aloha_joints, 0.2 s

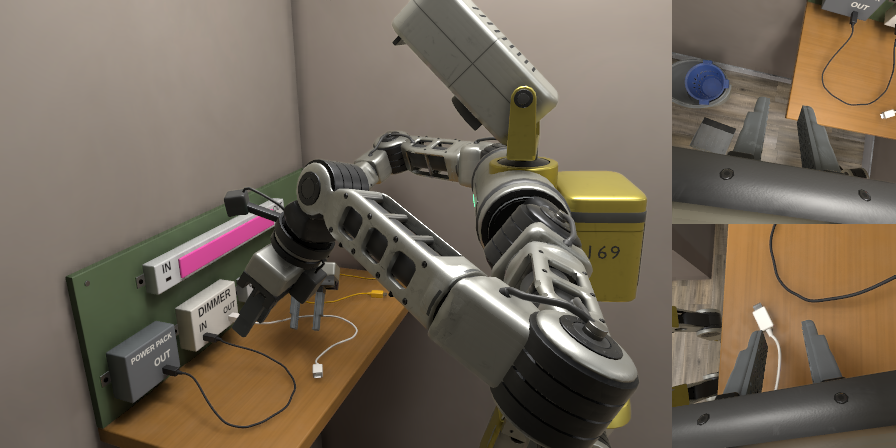R joints 92 43 -111 105 -70 40 -40, 428 -58 84, 1 58 -81, 100 -2 0, 34. L joints 126 91 -100 132 -89 79 29, 388 317 290, 56 -14 -82, -24 -97 0, 28. Torso joints 448. Base. Camera 147 926 614, 20 -93 -31, -98 -19 -5
[2.195, 1.583, -1.739, 2.299, -1.562, 1.370, 0.505, 0.25, 1.603, 0.743, -1.943, 1.825, -1.224, 0.694, -0.705, 0.31, 0.448, 0.000, 0.000, 0.000]

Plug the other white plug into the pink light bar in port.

[2.196, 1.583, -1.739, 2.299, -1.562, 1.370, 0.505, 0.25, 1.555, 0.703, -1.886, 1.773, -1.138, 0.822, -0.941, 0.31, 0.448, 0.000, 0.000, 0.000]
